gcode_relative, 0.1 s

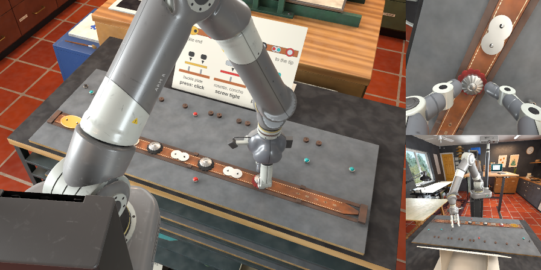R 375 -350 49, 0 0 -100, 100 8 0, 34, tips 0 -30 176, 30 124 157, 0 27 178, -30 124 157. Base. Camera -344 -231 958, 69 5 -73, 7 -100 1

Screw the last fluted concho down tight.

G91 G1 X-0.2 Y0.7 Z0.0 A0.1 B-0.2 C12.3 S33.4
